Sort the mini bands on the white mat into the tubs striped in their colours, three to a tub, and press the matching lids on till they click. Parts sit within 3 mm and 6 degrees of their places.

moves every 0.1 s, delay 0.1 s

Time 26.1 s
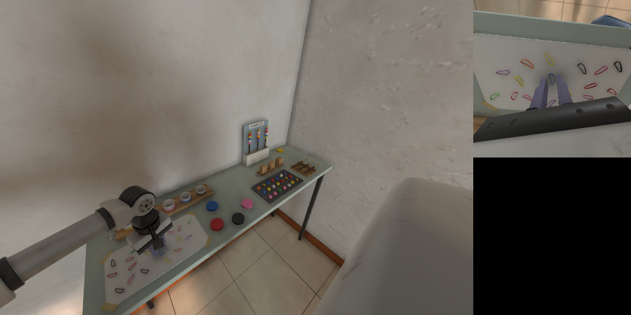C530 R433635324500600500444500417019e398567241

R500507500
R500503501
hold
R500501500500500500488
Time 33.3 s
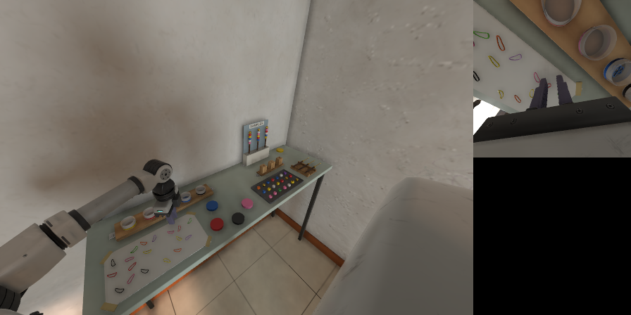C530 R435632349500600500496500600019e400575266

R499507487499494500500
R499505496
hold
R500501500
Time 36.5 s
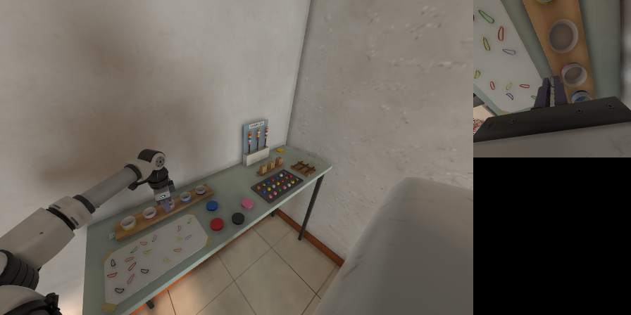C530 R426627363500600499447501585009e404572276

R493504519501490501500
R497508508
R499514502500499500500
R500519500
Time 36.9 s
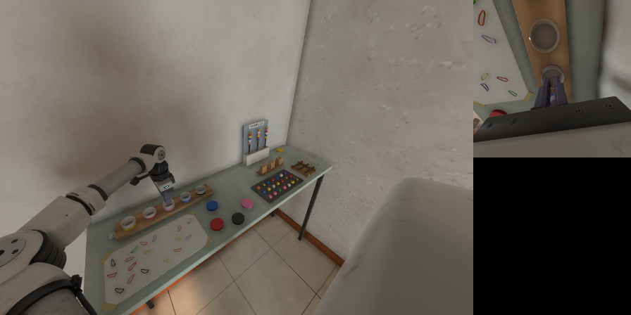C530 R422628371500600499434501575009e407572283

R500520500
R500514500
R500507499
R500503500
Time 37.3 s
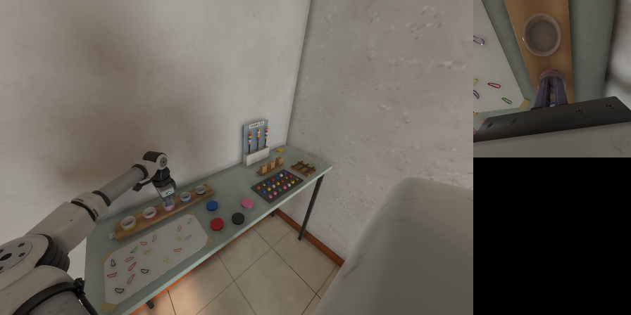C530 R422635371500600499434501575009e407576283

R500501500
hold
hold
R500500500500500500510
R500500500500500500504
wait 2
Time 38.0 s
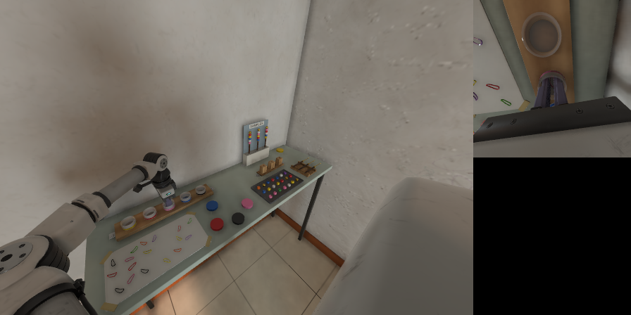C530 R422636371500600499434501575009e407576283

hold
hold
hold
R500495500
R500489500
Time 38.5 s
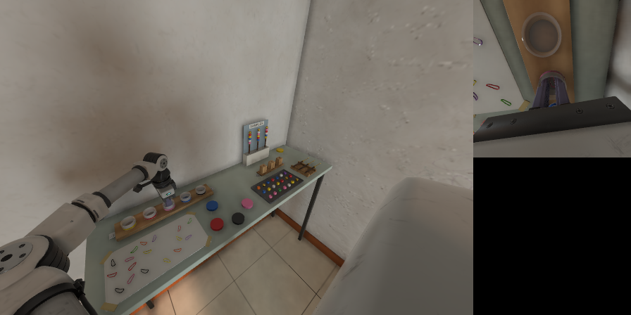C530 R422636371500600499434501575013e407576283

R500480500
R499475497e500490498
R496479484500503500500e493494484
R492489468500505500503
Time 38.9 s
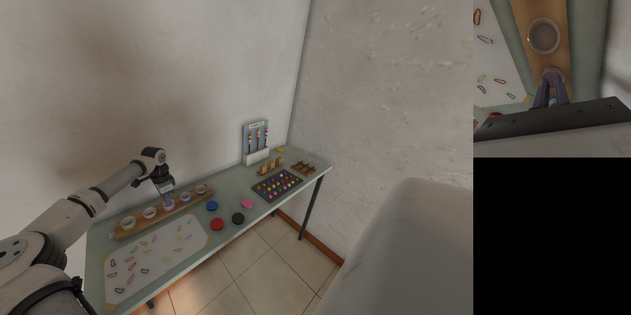C530 R422629371500600499434500575013e407573283

R489498457500506500500
R488504454500507500500
R488508452500507500500
R488510452499507499500
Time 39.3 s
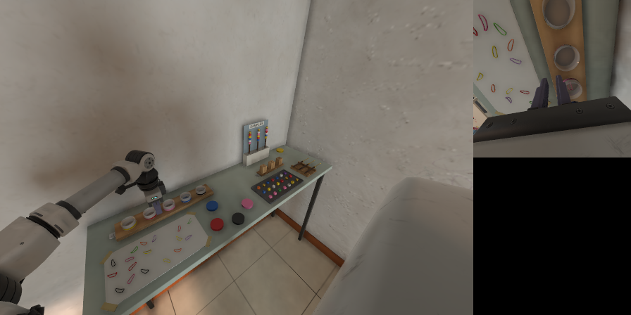C530 R418627355500600500441500581016e401572267

R488510452499507499500
R489511453499506500500
R489510454500506500500
R489509456500507500500
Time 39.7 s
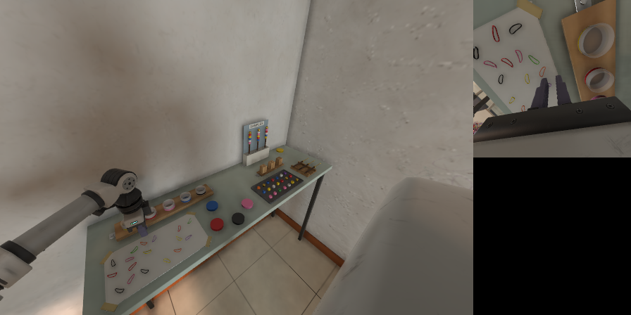C530 R414631334500600500449500586016e397575246

R491507464499506500500
R494507474499505500500
R497506487
R498505496
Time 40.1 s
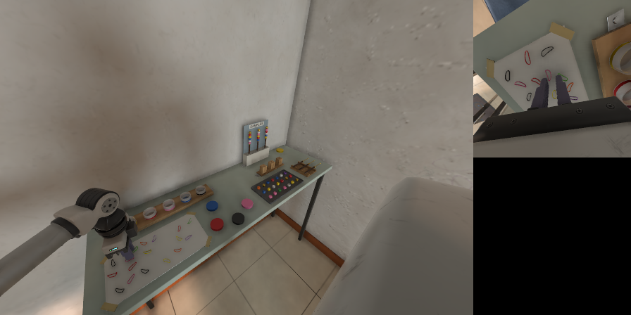C530 R410634319500600500457500590016e397577230

hold
R500501500
hold
hold
R500504500
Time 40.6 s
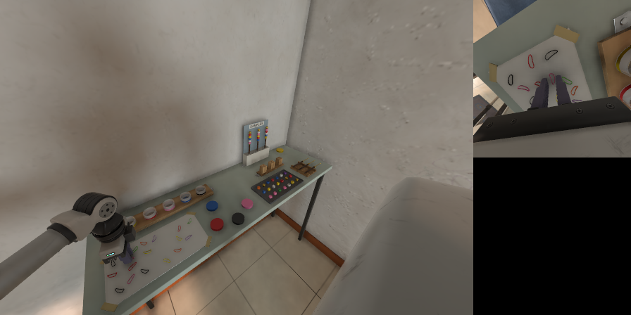C530 R410636318500600500458500591016e397577229

R500508500500501500500
R500508500
hold
R500501500
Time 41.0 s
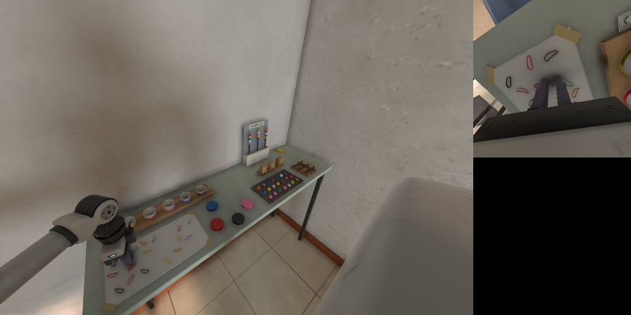C530 R410638318500600500458500591016e397578229

R500500500500500500491
hold
hold
R500501500
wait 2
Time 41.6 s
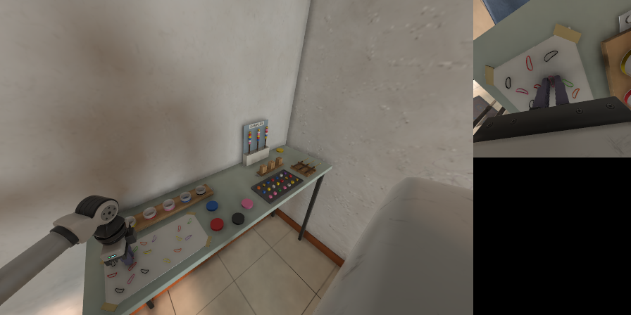C530 R410638318500600500458500591009e397578229

hold
R500501500500500500497
R500501500500500500497
R500501500500500500497
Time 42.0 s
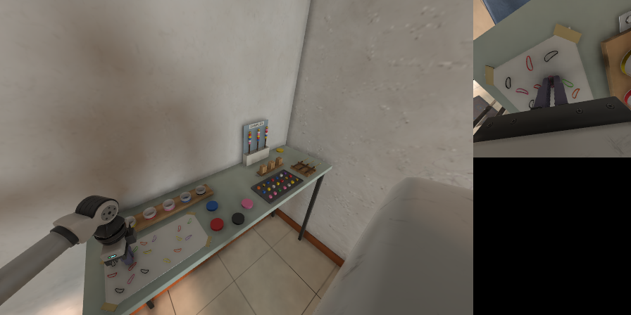C530 R410638318500600500458500591009e397578229

R500501500500500499497
R500501500500500499497
R500501500500500500497
R500499500500500500497
R500494500500500500497
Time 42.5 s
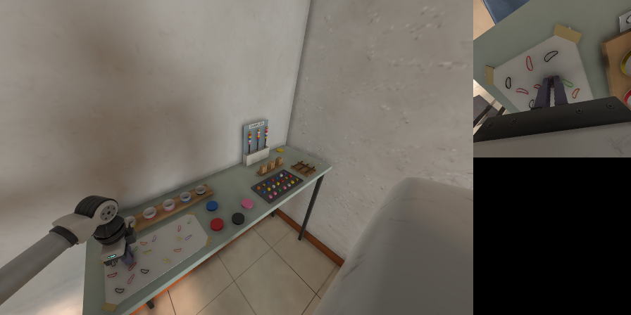C530 R410638318500600500458501591009e397579229

R500488502500501500497
R503487512500509500497
R506489523500518500497
R508492530500526500497
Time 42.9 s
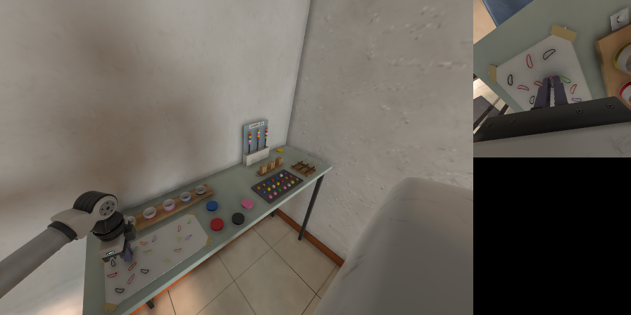C530 R410634320501600500463501593009e397577231

R508494533500531500497
R509495535500534500497
R509495535500536500497
R509495534501537500497
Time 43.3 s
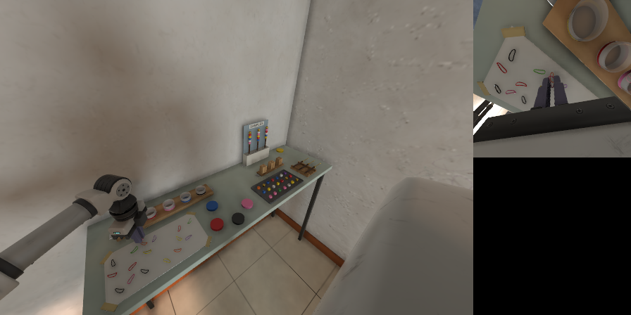C530 R413632333501600499505501600009e397576246

R508494534501537500497
R508494535501537500500
R509494535500537501497
R509495534500538501497
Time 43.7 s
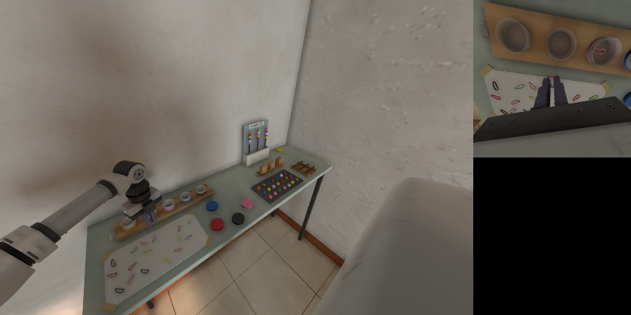C530 R417629348501600499556500583009e399576261

R509495534500537500497
R508496533501533500500
R508497531501528500500
R506499526501522500500
